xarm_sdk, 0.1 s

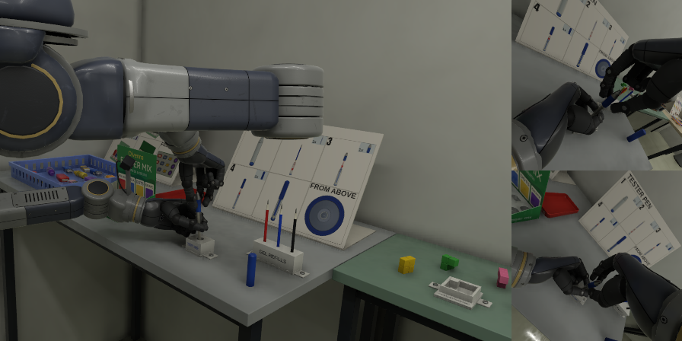R 522 9 974, 6 -6 -100, 96 27 4, 14, tips 16 33 124, 24 62 125, 6 62 125, -10 40 61, -22 40 55. L 527 -3 918, 11 -96 -26, -99 -11 0, 0, tips 17 -42 122, 18 -49 123, 6 -45 63, -10 -43 56, -22 -42 51. Base. Camera -84 -656 1248, 75 63 -22, 66 -75 8
right.set_servo_cartesian([521.8, 9.0, 973.6, 177.8, 4.3, 105.6])
right.set_gripper_position(123)
right.move_thumb(15.6, 32.8, 123.8)
right.move_index(24.2, 61.6, 125.4)
right.move_middle(6.0, 61.8, 125.0)
right.move_ring(-10.0, 40.1, 61.3)
right.move_little(-21.5, 40.1, 55.4)
left.set_servo_cartesian([526.8, -2.9, 917.6, -179.9, -74.7, -83.7])
left.set_gripper_position(0)
left.move_thumb(17.4, -42.0, 121.6)
left.move_index(17.7, -48.6, 123.2)
left.move_middle(6.4, -44.6, 63.2)
left.move_ring(-10.0, -43.2, 55.7)
left.move_little(-22.0, -42.0, 50.8)
base.move(0.0, 0.0, 0.0)

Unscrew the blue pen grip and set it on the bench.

right.set_servo_cartesian([522.0, 11.0, 972.3, 175.8, 2.8, 78.8])
right.set_gripper_position(132)
right.move_thumb(15.2, 32.3, 123.8)
right.move_index(24.1, 61.5, 125.4)
right.move_middle(6.0, 61.9, 125.0)
right.move_ring(-10.1, 39.2, 63.4)
right.move_little(-21.8, 40.0, 57.5)
left.set_servo_cartesian([529.4, 9.0, 917.0, -179.5, -74.9, -83.3])
left.move_thumb(19.6, -70.0, 105.0)
left.move_index(23.7, -18.4, 103.7)
left.move_middle(6.4, -44.6, 63.1)
left.move_ring(-10.1, -43.5, 55.6)
left.move_little(-21.5, -41.5, 51.1)
base.move(0.0, -0.1, 0.0)
